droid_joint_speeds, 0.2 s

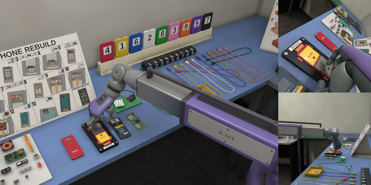R joints 26 86 169 35 -78 -80, 692 -192 23, -1 -2 -100, 65 76 -2, 22, tips 16 19 106, 17 77 105, 6 36 86, -9 32 78, -18 32 70. Torso joints 592. Base. Camera 363 553 851, 18 -75 -63, -96 -26 3

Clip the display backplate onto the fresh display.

[0.01, -0.03, -0.001, -0.02, 0.03, -0.02, 0.76, 0.000, 0.000, 0.000, 0.000, 0.000, 0.000, 0.000, 0.000, 0.000, 0.000, 0.000, 0.000, 0.000, 0.000, 0.000, 0.000, 0.000, 0.000, 0.00]
